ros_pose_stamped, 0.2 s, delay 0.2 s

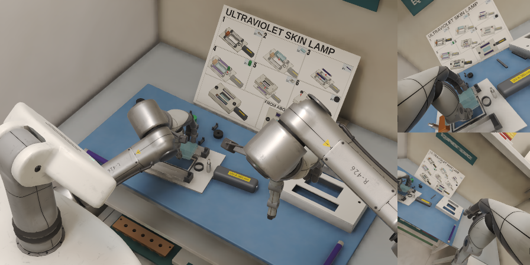R 488 -170 368, 0 0 -100, 100 0 0, 104, tips 9 -10 133, 25 112 135, 7 113 135, -11 113 131. L 690 225 79, 12 -7 -99, -97 -20 -10, 44, tips 14 -21 134, 26 -81 135, 7 -82 135, -11 -47 60. Base. Camera -280 -514 1315, 58 42 -70, 60 -80 2
right_pose: {position: {x: 0.4875, y: -0.1696, z: 0.3676}, orientation: {x: -0.707, y: -0.707, z: 0.001, w: 0.001}}
right_gripper: {position: 0.1037}
right_thumb: {thumb_x: 0.0088, thumb_y: -0.0100, thumb_z: 0.1331}
right_index: {index_x: 0.0249, index_y: 0.1123, index_z: 0.1349}
right_middle: {middle_x: 0.0065, middle_y: 0.1127, middle_z: 0.1353}
right_ring: {ring_x: -0.0114, ring_y: 0.1131, ring_z: 0.1313}
left_pose: {position: {x: 0.6898, y: 0.2254, z: 0.0788}, orientation: {x: -0.773, y: 0.631, z: -0.069, w: 0.009}}
left_gripper: {position: 0.0442}
left_thumb: {thumb_x: 0.0137, thumb_y: -0.0210, thumb_z: 0.1341}
left_index: {index_x: 0.0258, index_y: -0.0813, index_z: 0.1354}
left_middle: {middle_x: 0.0071, middle_y: -0.0816, middle_z: 0.1352}
left_ring: {ring_x: -0.0108, ring_y: -0.0467, ring_z: 0.0603}
base: {forward: 0.0000, left: 0.0000, turn_left: 0.000}

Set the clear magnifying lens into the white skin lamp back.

right_pose: {position: {x: 0.4874, y: -0.1695, z: 0.3677}, orientation: {x: -0.707, y: -0.707, z: 0.001, w: 0.000}}
left_pose: {position: {x: 0.6872, y: 0.2260, z: 0.0671}, orientation: {x: -0.773, y: 0.631, z: -0.069, w: 0.009}}
left_gripper: {position: 0.0292}
left_thumb: {thumb_x: 0.0147, thumb_y: -0.0450, thumb_z: 0.1281}
left_index: {index_x: 0.0247, index_y: -0.0702, index_z: 0.1335}
left_middle: {middle_x: 0.0060, middle_y: -0.0695, middle_z: 0.1321}
left_ring: {ring_x: -0.0108, ring_y: -0.0461, ring_z: 0.0604}
base: {forward: -0.0002, left: 0.0000, turn_left: 0.000}
